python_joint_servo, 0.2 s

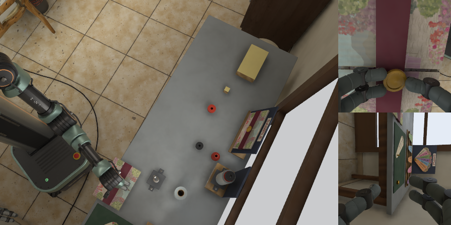R joints -43 7 120 76 -26 -80, 365 -151 866, 81 47 -35, 30 18 94, 40, tips 0 -29 146, 12 28 147, -12 28 147. L joints 23 5 71 5 -98 19, 526 268 779, -6 -2 -100, -93 -35 7, 23, tips 0 22 130, 12 -18 131, -12 -18 130. Torso joints 754. Base. Camera 740 392 2189, -21 19 -96, 65 76 1
right.servo_j([-0.755, 0.117, 2.091, 1.330, -0.455, -1.388])
right.gripper.move(0.040)
right.move_thumb(0.000, -0.029, 0.146)
right.move_index(0.012, 0.028, 0.147)
right.move_middle(-0.012, 0.028, 0.147)
left.servo_j([0.404, 0.080, 1.236, 0.096, -1.704, 0.335])
left.gripper.move(0.023)
left.move_thumb(0.000, 0.022, 0.130)
left.move_index(0.012, -0.018, 0.131)
left.move_middle(-0.012, -0.018, 0.130)
torso.move(0.754)
base.move(0.000, 0.000, 0.000)

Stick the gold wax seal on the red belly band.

right.servo_j([-0.756, 0.118, 2.091, 1.336, -0.454, -1.393])
right.move_middle(-0.012, 0.029, 0.147)
left.servo_j([0.454, 0.065, 1.159, 0.089, -1.702, 0.335])
left.gripper.move(0.008)
left.move_thumb(0.000, 0.020, 0.128)
left.move_index(0.012, -0.015, 0.129)
left.move_middle(-0.012, -0.016, 0.130)
